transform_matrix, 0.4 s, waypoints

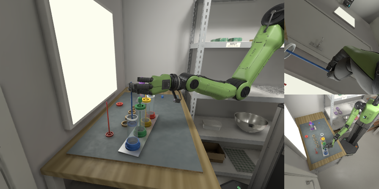R 727 -215 288, 79 -61 -1, 61 79 9, 1, tips 15 38 125, 25 53 126, 6 55 125, -10 42 59. Base. Camera 846 232 412, -31 -89 -32, -94 33 0
matrix: 0.044 0.606 0.794 0.727 0.076 0.790 -0.608 -0.215 -0.996 0.087 -0.011 0.288; gripper: 0.001; thumb: 0.015 0.038 0.125; index: 0.025 0.053 0.126; middle: 0.006 0.055 0.125; ring: -0.010 0.042 0.059
base: 0.000 0.000 0.000

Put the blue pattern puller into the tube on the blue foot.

matrix: 0.038 0.607 0.794 0.727 0.077 0.790 -0.608 -0.214 -0.996 0.084 -0.017 0.209; gripper: 0.000; thumb: 0.016 0.047 0.123; index: 0.023 0.048 0.125; middle: 0.006 0.053 0.124
